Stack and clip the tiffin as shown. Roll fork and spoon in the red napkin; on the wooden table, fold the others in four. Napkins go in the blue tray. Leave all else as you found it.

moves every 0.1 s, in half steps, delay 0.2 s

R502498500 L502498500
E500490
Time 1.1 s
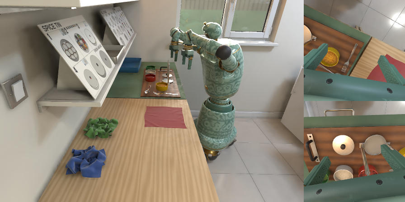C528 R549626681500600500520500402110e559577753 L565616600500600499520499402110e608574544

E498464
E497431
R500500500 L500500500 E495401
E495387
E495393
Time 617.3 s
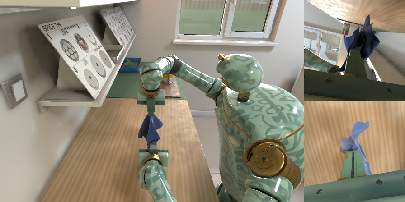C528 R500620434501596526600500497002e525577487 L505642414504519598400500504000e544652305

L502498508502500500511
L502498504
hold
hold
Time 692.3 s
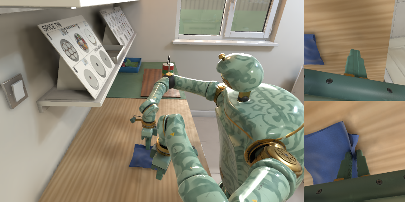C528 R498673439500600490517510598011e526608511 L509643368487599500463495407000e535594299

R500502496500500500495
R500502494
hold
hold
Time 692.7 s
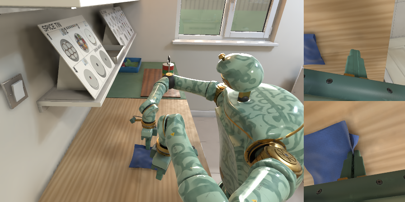C528 R498673438500600490517510598002e525608510 L509643368487599500463495407000e535594299

hold
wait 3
R502496498
R502492498
R500484496
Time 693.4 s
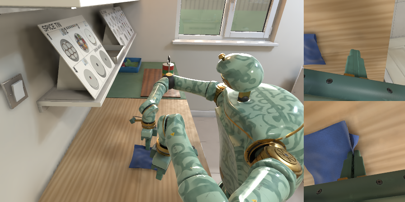C528 R498673438500600490517510598002e525608510 L509643368487599500463495407000e535594299

R500476496502500500500
R502468494
R502464492504500500500
R500458490
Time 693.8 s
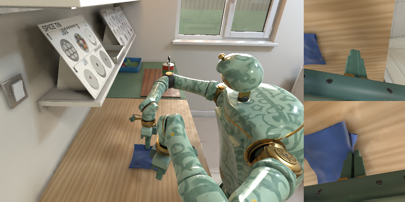C528 R498668437500600491517509598002e525606509 L509643368487599500463495407000e535594299

R499456488504498500500
R499454486504498500500
R499452484506498500500
R497450484506498500500
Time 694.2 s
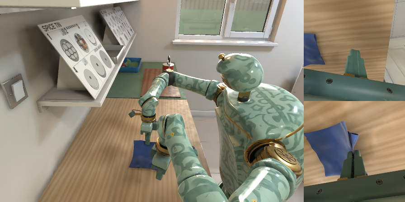C528 R497658434500600494516506598002e524600505 L509643368487599500463495407000e535594299

R497448484504496500500
R497448484504496500500
R497446484504494500500
R495446482504492500500
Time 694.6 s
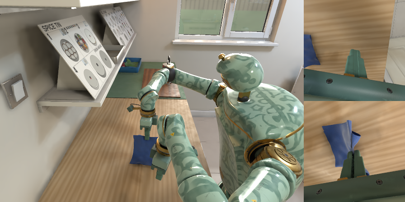C528 R497649431500600497514503599002e523592500 L509643368487599500463495407000e535594299

R495446484504490500500
R496448490502486502500
R494452496502480502500
R492458502502474502500
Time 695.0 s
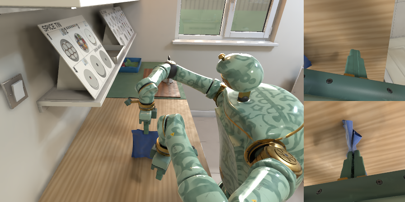C528 R495637428500600500505500600002e524585495 L509643368487599500463495407000e535594299

R490462506502470504500
R488464511502468504500
R488464511502466504500
R490464510502464504500
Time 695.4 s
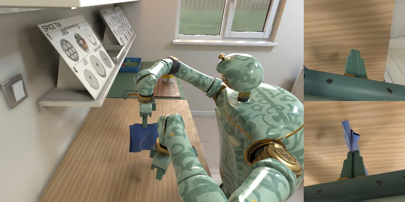C528 R493629429497600501482498598002e526579494 L509643368487599500463495407000e535594299

R490464510502464504500
R490464510502466504500
R490464510500466504500
R490464510502464504500
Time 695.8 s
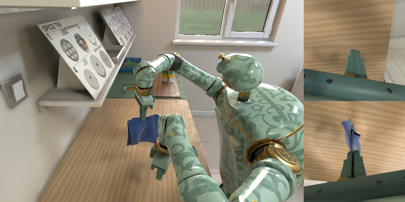C528 R490621432494600501458496591002e528574494 L509643368487599500463495407000e535594299

R489464513502464504500
R487466513502466504500
R485464515502466504500
R485464517504464504500
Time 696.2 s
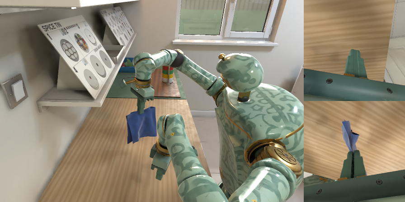C528 R487614434492600501436494577002e531570494 L509643368487599500463495407000e535594299

R485464519506466504500
R483464519506466504500
R481464519504466504500
R481464519504464504500
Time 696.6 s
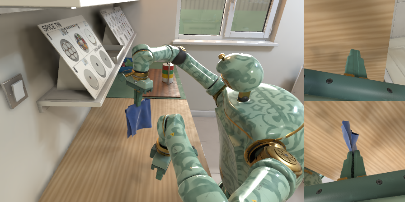C528 R484608438490599502421491560002e533566493 L509643368487599500463495407000e535594299

R483464519504464504500
R483464517504466504500
R483464517506466504500
R483464519506466506500
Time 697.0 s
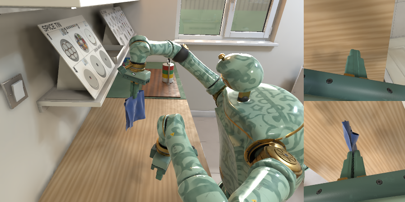C528 R479600442487599501408487538002e535562492 L509643368487599500463495407000e535594299

R483464519504466506500
R485468517504468504500
R487472513504474502500
R490478508504480502500
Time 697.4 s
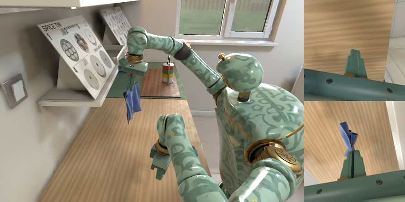C528 R475592446484599501402483511002e537560490 L509643368487599500463495407000e535594299

R494486506502488502500
hold
R500498502500498500500
hold
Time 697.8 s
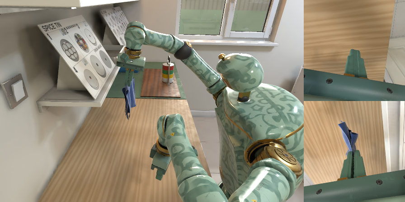C528 R474590447483598501402483504002e537559488 L509643368487599500463495407000e535594299

hold
R502498500
B500499500
B498493500
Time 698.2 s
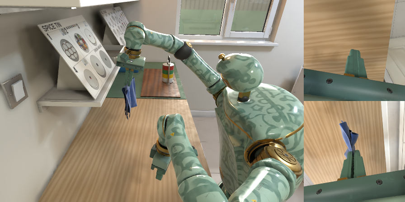C528 R473590447483599501402483503002e537559488 L509643368487599500463495407000e535594299

B495483500
B492473500
B489465499
B487457500
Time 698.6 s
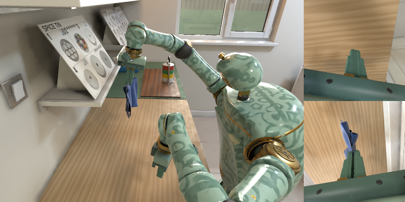C528 R476590455483599501402483504002e540559495 L511643376487599500463495407000e538594306

B485451500
B484447500
B483444499
B482442499
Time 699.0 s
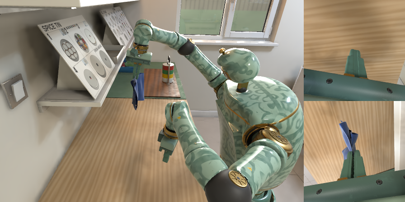C528 R483590476483599501402483504002e546559514 L518643397487599500463495407000e544594325

B482444499
B484447500
B485451500
B487458500
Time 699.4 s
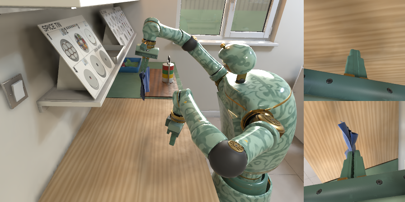C528 R491590499483599501402483504002e555559538 L526643420487599500463495407000e552594349

B490466499
B493475500
B495484500
B498493500
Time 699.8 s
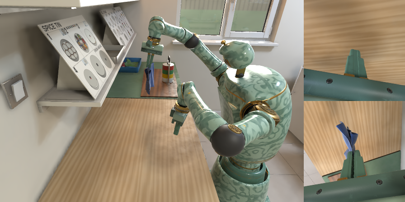C528 R496590513483599501402483504002e560559553 L531643434487599500463495407000e557594364

B500494500
B500489500
B500481500
B500473499
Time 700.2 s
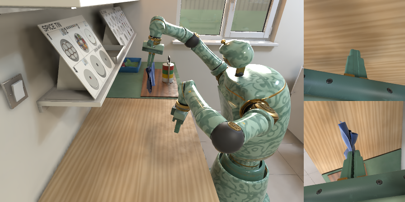C528 R496590515483599501402483504002e560559556 L531643436487599500463495407000e558594368

B500466499
B499459500
B499452500
B500447500
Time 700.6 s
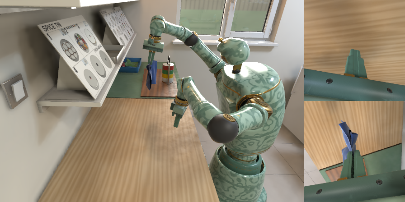C528 R497590529483599501402483504002e561559571 L531643450487599500463495407000e558594382

B500441499
B499437499
B499434500
B500431500
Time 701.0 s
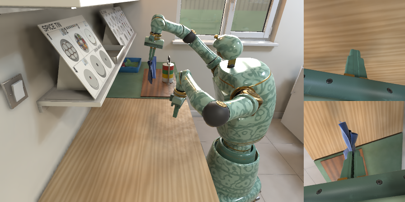C528 R498590554483599501402483504002e562559595 L532643475487599500462495407000e559594406

B500428499
B499428499
B499427499
B499428499
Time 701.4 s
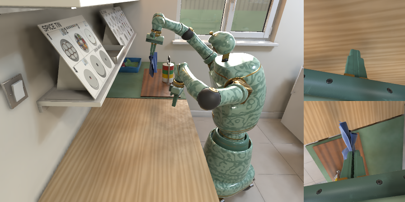C528 R499590584483599501402483504002e564559625 L534643505487599500462495407000e560594436

B500429500
B500432500
B499434499
B499438499
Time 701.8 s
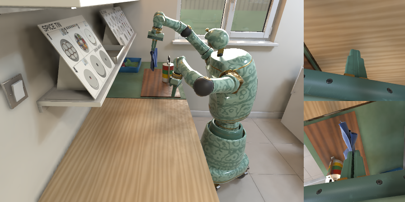C528 R501590617483599501402483504002e565559655 L535643539487599500462495408000e561594466

B499444499
B500449500
B500454500
B500462499
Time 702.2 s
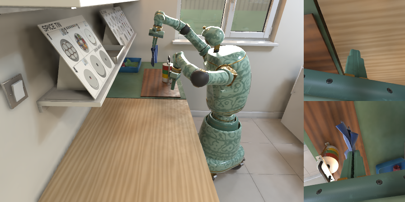C528 R502590641483599501402483505002e567559680 L537643562487599500462495408000e563594491

B499468499
B499475500
B500483500
B500491500
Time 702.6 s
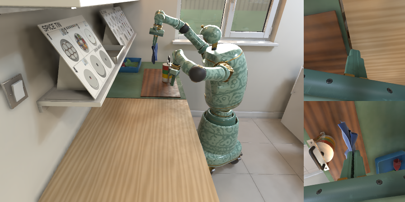C528 R503590654483599501402483505002e568559694 L537643575487599500462495408000e563594505

B500494501
B501485505
B503471509
B504457513
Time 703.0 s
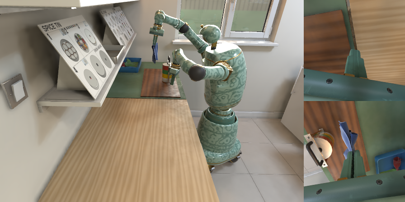C528 R503590656483599502402483504002e567559698 L538643577487599500463495407000e564594509

B504448516
B505443518
B505444518
B504450515
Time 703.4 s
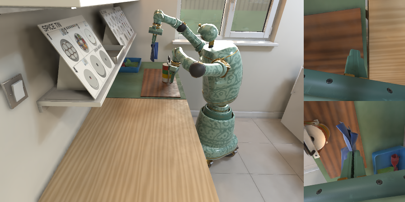C528 R500590673483599500401483499002e563559715 L539643596487599499467495406000e568594526

B503461512
B502474508
hold
B503494504
